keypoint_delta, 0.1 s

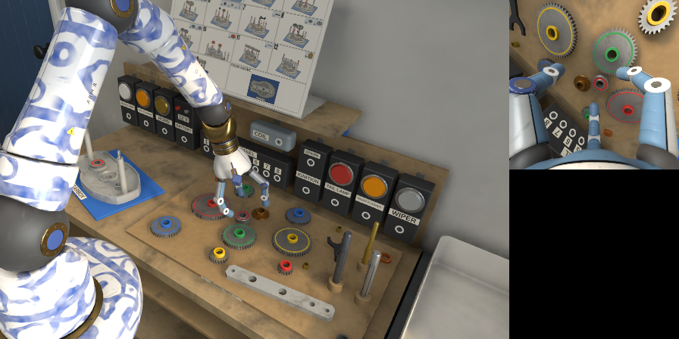R 12 596 765, 31 95 -5, -90 31 31, 82, tips 0 -56 147, 39 23 147, -40 23 147. Base. Camera 685, 4 55 84, 100 -7 0

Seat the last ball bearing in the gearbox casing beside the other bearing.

R513505506451525504484490507t500509500i493496500m510494500 B500500500
